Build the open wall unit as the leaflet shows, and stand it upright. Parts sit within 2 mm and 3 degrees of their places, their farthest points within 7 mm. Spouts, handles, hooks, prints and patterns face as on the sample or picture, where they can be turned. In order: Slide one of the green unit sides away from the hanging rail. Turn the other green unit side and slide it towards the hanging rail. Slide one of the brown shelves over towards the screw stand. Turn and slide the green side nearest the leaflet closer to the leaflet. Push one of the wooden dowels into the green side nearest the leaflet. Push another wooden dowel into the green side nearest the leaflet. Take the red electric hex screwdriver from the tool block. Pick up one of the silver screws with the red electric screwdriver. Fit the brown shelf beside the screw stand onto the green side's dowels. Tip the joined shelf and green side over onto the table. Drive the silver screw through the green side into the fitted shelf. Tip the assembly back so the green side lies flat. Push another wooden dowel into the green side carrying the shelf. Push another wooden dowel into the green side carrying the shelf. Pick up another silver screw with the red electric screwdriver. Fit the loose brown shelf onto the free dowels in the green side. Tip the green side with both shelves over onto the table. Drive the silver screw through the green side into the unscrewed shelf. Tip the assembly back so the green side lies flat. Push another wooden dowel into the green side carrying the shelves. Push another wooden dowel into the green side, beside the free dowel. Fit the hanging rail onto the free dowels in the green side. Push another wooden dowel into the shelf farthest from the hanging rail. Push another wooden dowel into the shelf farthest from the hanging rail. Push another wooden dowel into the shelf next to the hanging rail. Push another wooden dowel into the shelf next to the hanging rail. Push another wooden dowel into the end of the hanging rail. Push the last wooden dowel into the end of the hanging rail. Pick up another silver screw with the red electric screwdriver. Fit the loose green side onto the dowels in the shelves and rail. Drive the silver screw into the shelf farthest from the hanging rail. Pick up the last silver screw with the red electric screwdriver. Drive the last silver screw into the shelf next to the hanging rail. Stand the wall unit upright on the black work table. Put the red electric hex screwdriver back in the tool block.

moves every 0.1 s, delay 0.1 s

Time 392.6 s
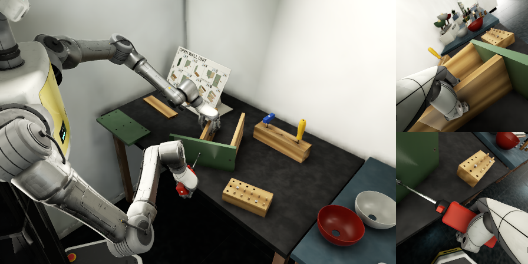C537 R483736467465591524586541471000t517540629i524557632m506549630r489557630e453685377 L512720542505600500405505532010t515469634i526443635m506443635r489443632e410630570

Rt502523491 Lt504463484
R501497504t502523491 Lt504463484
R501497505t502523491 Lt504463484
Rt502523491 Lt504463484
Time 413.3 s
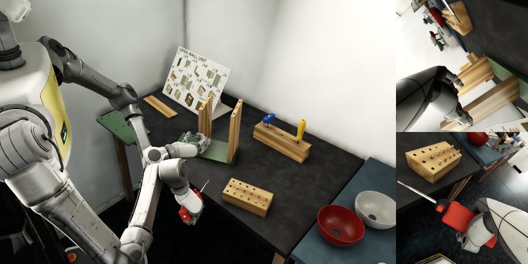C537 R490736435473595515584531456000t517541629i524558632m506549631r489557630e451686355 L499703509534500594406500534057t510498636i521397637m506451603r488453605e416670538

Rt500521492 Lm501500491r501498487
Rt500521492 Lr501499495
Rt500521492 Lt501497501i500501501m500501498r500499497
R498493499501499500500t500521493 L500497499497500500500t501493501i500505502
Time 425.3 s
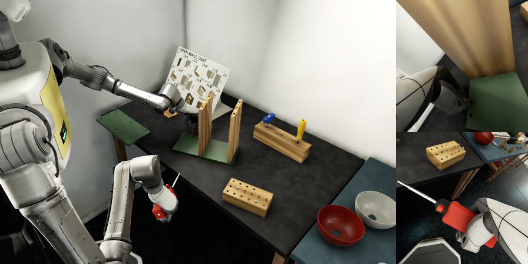C537 R466723429464592516587539471000t517540629i524558632m505549631r489558630e442687344 L491728558500600500402500482000t517460634i517439635m507453574r489455566e380660562

Rt497521493 Lt499497499
Rt497520493 Lt499498499
Rt497521493 Lt499498499
Rt497521493 L500500499t499497500
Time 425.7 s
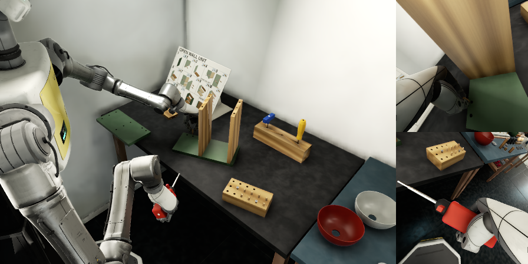C537 R466723429464592516587539471000t517540629i524558632m505549631r489558630e442687344 L491728558500600500402500482000t517460634i517439635m507453574r489455566e380660562

Rt497521493 L500502499t499497500
Rt497521492 L500502500t499497499
Rt497522492 L500502500t499497499i500503500
Rt497521492 Lt499497499
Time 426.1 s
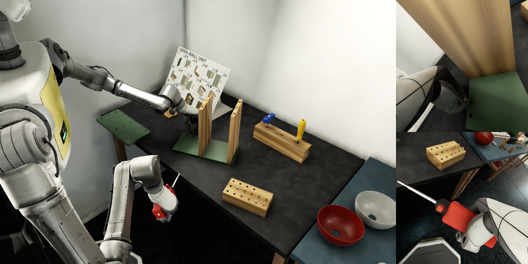C537 R466723429464592516587539471000t517540629i524558632m505549631r489558630e442687344 L492729558500600500402500482000t517460634i517439635m507453574r489455566e380661561

Rt497521493 Lt499497499
Rt497521493 Lt499496499i501504499
Rt497521493 Lt499496499
Rt497521492 Lt499496499
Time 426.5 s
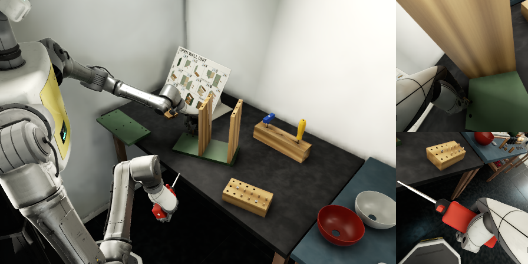C537 R466723429464592516587539471000t517540629i524558632m505549631r489558630e442687344 L492729558500600500402500482000t517460634i518439635m507453574r489455566e380661561

Rt497521492 L499499499500500499500t499496499
Rt497521493 L498498499501500497500t499496499
Rt497520493 L498498499501500496500t499496499
Rt497521493 L499498499501500495500t499496499
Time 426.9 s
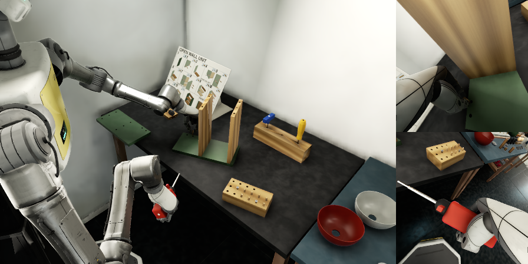C537 R466723429464592516587539471000t517540629i524558632m505549631r489558630e442687344 L491729558502600501402502482000t517460634i518439635m507453574r489455566e379662561

Rt497521493 L499499499500500496500t499496499
Rt497521493 L499499499500500497500t499496499
Rt497521492 Lt499496499
Rt497521492 Lt499496499
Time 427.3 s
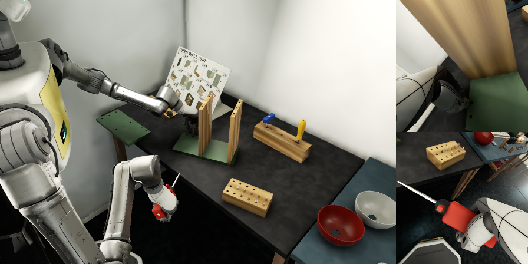C537 R466723429464592516587539471000t517540629i524558632m505549631r489558630e442687344 L492729558507600501402508482000t517460634i518439635m507453574r489455566e376663560

Rt497521492 Lt499496499
Rt497520493 Lt499496499
Rt497520493 Lt499496499
Rt496520493 L498499497t499496499
Rt496520493 L498500495t499496499
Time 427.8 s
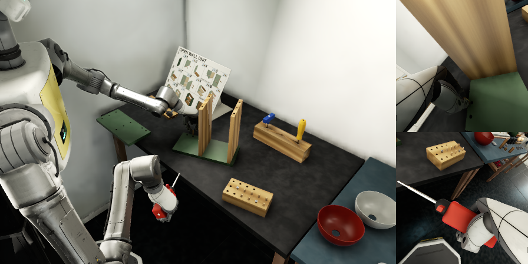C537 R466723429464592516587539471000t517541629i524558632m505549631r489558630e442687344 L491729558508600501402508482000t517460634i518439635m507453574r489455566e376664560

Rt496520493 L498500495t499496499
Rt496520493 L499501497t499497499
Rt496521493 L500501499t499497499
Rt496521493 L501502500t499497499
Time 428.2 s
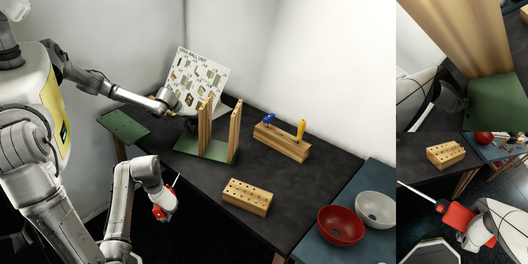C537 R466723429464592516587539471000t517540629i524558632m505549631r489558630e442687344 L491730557508600501402508482000t517460635i518439635m507453574r489455566e376665559

Rt496521493 L501503500t499496499
Rt496521493 L500503499t499496499
Rt496521492 L499502499t499496499
Rt496521492 Lt499496499
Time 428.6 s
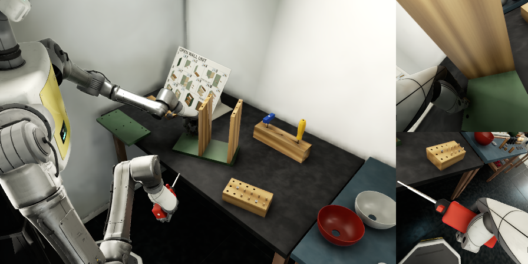C537 R466723429464592516587539471000t517540630i524558632m505549631r489558630e442687344 L492732557508600501402508482000t517460635i518440635m507453574r489455566e377665558

Rt496521492 Lt499496499
Rt496520493i498487495 Lt499496499i500503499
Rt496520493 Lt499497499i500502499
Rt496520493 L499499499t500499500i500501500
Rt496520493 Lt500501500i501500500
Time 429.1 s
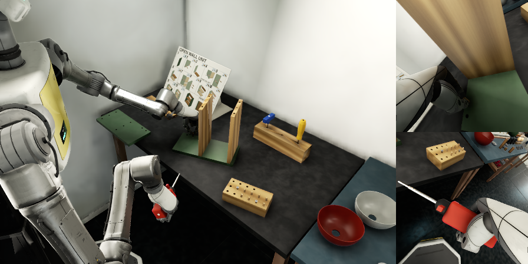C537 R466723429464592516587539471000t517541629i523558632m505549631r489558630e442687344 L492732557508600501402508482000t517460635i517439635m507453574r489455566e377665558

Rt496520493 Li500499500
Rt496520493 Lt500501500
Rt496520493 Lt500501500i500499500
Rt496520493 Lt500502500i500498500
Rt496520493 Lt499504500i499496500
Rt496520493 Li499497500m500500501r500500501
Rt496520493 Lm500500502r500501503
Rt496520493 Li500499500m500500502r500501504
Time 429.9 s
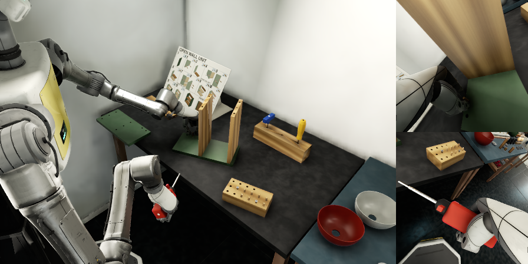C537 R466723429464592516587539471000t517540629i523558632m505549631r489558630e442687344 L491732557508600501402508482005t516465635i517435635m507453574r489455566e376665558

Rt495520493 L500493499m500500502r500501504
Rt495520493 L499486499m500500502
Rt495520493 L495485498500500502500m500500502
Rt495520493 L490490496499500506500m500500502
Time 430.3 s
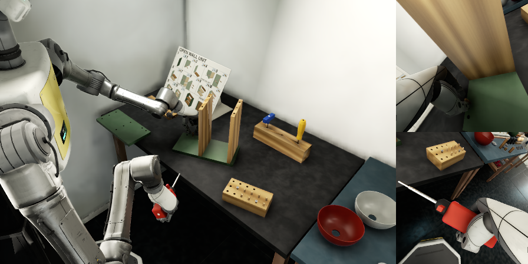C537 R466723429464592516587539471000t517540629i523558632m505549631r489558630e442687344 L492729557508600501402508482006t516466635i517434635m507453577r489457571e376664559

Rt495520493 L491495496499500506500m500500502
Rt495520493 L495498498t500499499m500500502
Rt495520493 L498499498500500501500
Rt495520493r500498499
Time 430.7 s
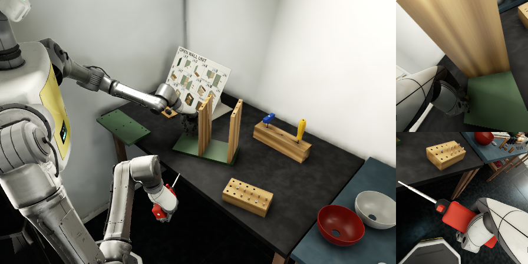C537 R466723429464592516587539471000t517540629i523558632m505549631r489558630e442687344 L488727556501600500402501482005t516465635i517434635m507453580r489457571e376661562

Rt495520493
Rt495520493
Rt495520493r500499500
Rt495520493 L499500499500500501500
Rt495520493 L499502498
Rt495520493 L499506498
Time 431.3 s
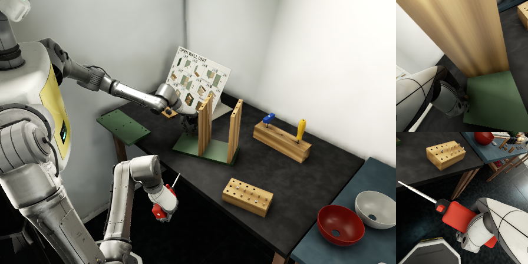C537 R466723429464592516587539471000t517540629i523558632m505549631r489557630e442687344 L488728556500600500402500482005t516465634i517434635m507453580r489457571e376661562

Rt495520493 L499509499
Rt495520493 L498512499i499499500
Rt494520493 L498514499
Rt494520493 L497513499i499498501
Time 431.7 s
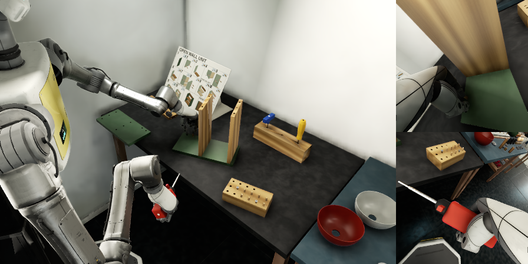C537 R466723428464592516587539471000t517540629i523558632m505549631r489557630e442687344 L488730556501600500402501482004t516465634i517436634m507453580r489457571e377663560

Rt494520493 Li499496502
Rt494520493
Rt494520493 Li499495502
Rt494520493
Rt494520493 L495505499t500498500i500498501m500500499
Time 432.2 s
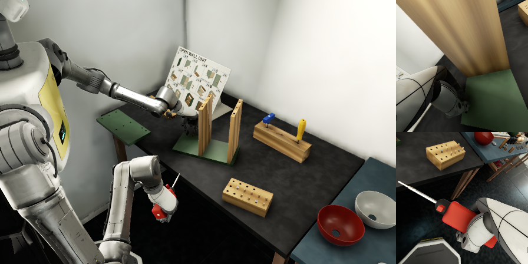C537 R466723428464592516587539471000t517540629i523558632m505549631r489557630e442687344 L489730556502600501402502482003t516465634i517438634m507453580r489457571e377663560

Rt494520493 L495497498t500497499i500500501m500500497r500499498
Rt494520493 L495489489t500501501i500498501m499500500r500500501
Rt494520493 L494483477500501501500m500500501r500500501
Rt494520493 L491487463m500500502
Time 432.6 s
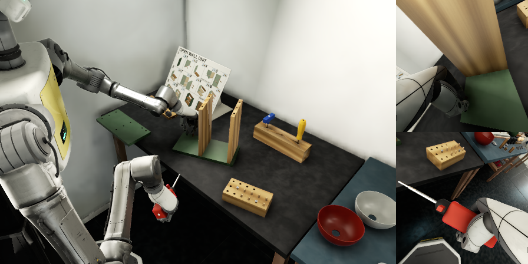C537 R466723429464592516587539471000t517540629i523558632m505549631r489557630e442687344 L488729554500600500402500482002t516463634i517436635m507453578r489456570e376663561

Rt494520493 L488497453500502500500e497512490
Rt494520493 L489502449500502500500
Rt494520493 L491502449
Rt494520493 L493498449500502501500
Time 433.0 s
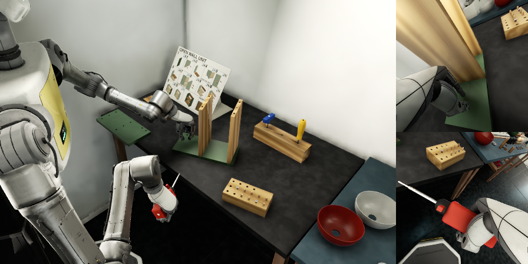C537 R466723428464592516587539471000t517540629i523558632m505549631r489557630e442687344 L484726536500600500401500485005t516465635i517434636m507453580r489457571e374667557

Rt494520493 L497493449
Rt493520493 L502487450500502500500
Rt493520493 L506482452
Rt493520492 L511477456499502500500e529508485
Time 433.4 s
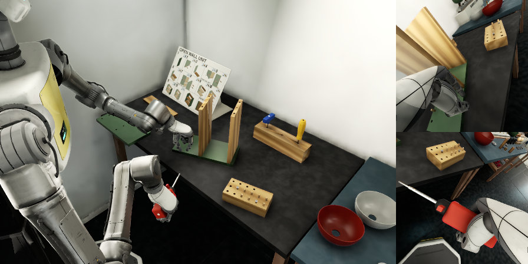C537 R466723429464592516587539471000t517540629i523558632m505549631r489557630e442687344 L483724514500600501401500487005t516465635i517434636m507453580r489457571e378676548

Rt493520492 L515473459e535504486
Rt493520493 L519472462
Rt493519493 L523473464500501500500
Rt493519493 L528478465500502500500
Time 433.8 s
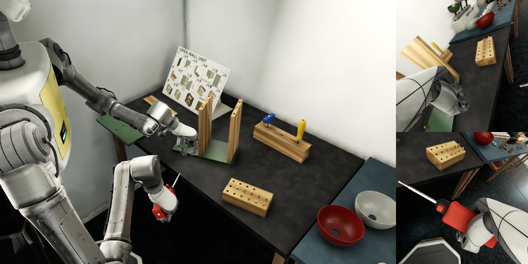C537 R466723429464592516587539471000t517541629i523558632m505549631r489557630e442687344 L490713496500600500401500488005t516465635i517434636m507453580r489457571e392679541

Rt493520493 L533484465500502500500
Rt493519493 L537491467500502500500
Rt493519493 L539497470500502500500
Rt493519493 L541504473e538491476
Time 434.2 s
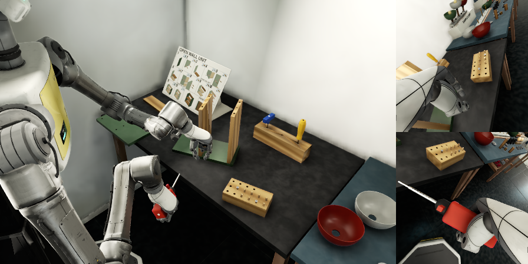C537 R466723428464592516587539471000t517541629i523558632m505549631r489557630e442687344 L507706480499600500400499492005t516465635i517434636m507453580r489457571e415678527

Rt493519493m500499499 L542509475500502499500
Rt492519493 L542513477
Rt492519493 L542515479499501499500
Rt492519493 L539515480499502499500
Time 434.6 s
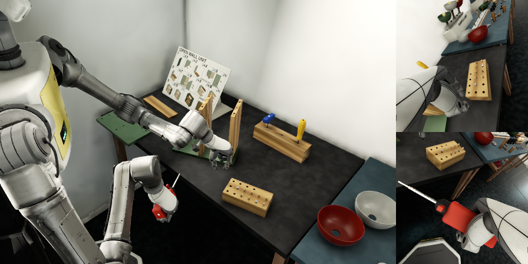C537 R466723428464592516587539471000t517541629i523558632m505549630r489557630e442687344 L523710470499600501400499494005t516465635i517434636m507453580r489457571e427674519

Rt492519493 L536513482
Rt492519493 L529511487500501498500
Rt492519493 L521508491
Rt492519493 L514505494
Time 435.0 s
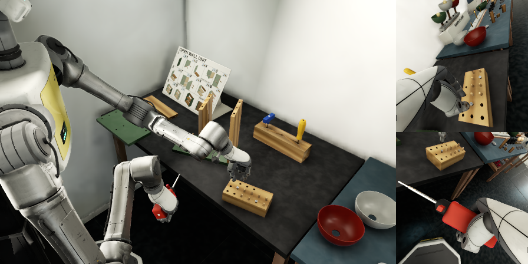C537 R466723428464592516587539471000t517541629i523558632m505549630r489557630e442687344 L540716462498600500400498496005t516465635i517434636m507453580r489457571e439669507

Rt492519493 L509504496
Rt492519494 L506502498
Rt492519494 L504501498
Rt492519493 L502501499
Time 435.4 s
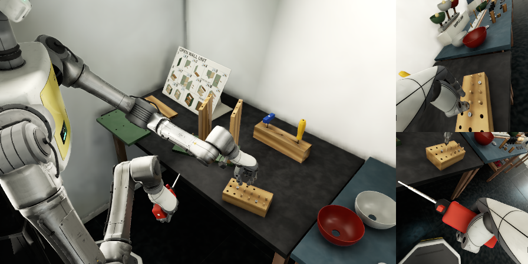C537 R466723428464592516587539471000t517541629i523558632m505549630r489557630e442687344 L545718460499600500400499496005t516465635i517434636m507453580r489457571e442667502

Rt492520493
Rt492520493
Rt492520493
Rt492520493
Rt492520493
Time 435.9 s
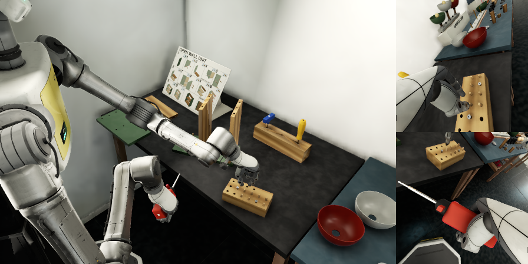C537 R466723428464592516587539471000t517540629i523558632m505549630r489557630e442687344 L546718459500600500400500496005t516465635i517434636m507453580r489457571e443667501

Rt492520493 L498499501
Rt491520493 L498499502
Rt491520493
Rt491520493
Rt491520493m501500500
Rt491520493
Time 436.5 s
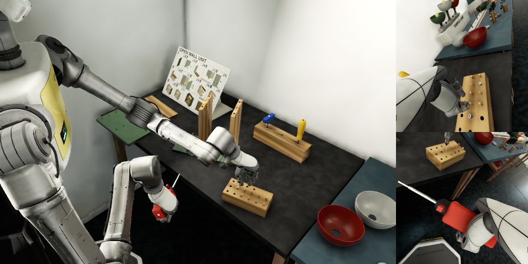C537 R466723428464592516587539471000t517540629i523558632m505549630r489557630e442687344 L546719460500600500400500496005t516465635i517434636m507453580r489457571e442667502

Rt491520493m500501501 L499502501
Rt491520492m500502501 L499509501
Rt491520493m500501501 L498514501
Rt493520493i499488496m500498499 L498513501
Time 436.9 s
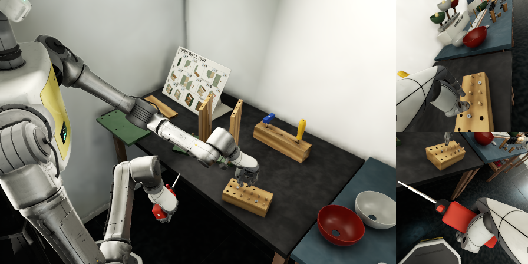C537 R466723428464592516587539471000t517540629i523558632m506550631r489557630e442687344 L546721460500600500400500496005t516465635i517434636m507453580r489457571e442667501

Rt493519494 L499510501
Rt493520493 L499507500
Rt493520493i499487495m500500499 L499505500
Rt493520493 L499503500
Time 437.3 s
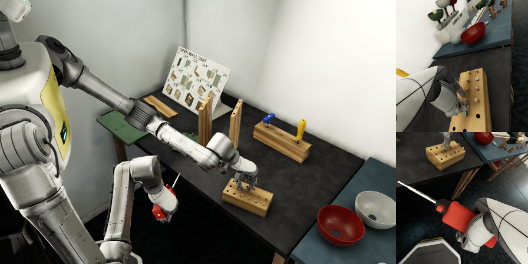C537 R466723428464592516587539471000t517540629i523558632m506549631r489557630e442687344 L546726460500600500400500496005t516465635i517434636m507453580r489457571e441668499

Rt493520493m500500501
Rt493520493i498489496m500499500
Rt493520493 L498499501
Rt493520493
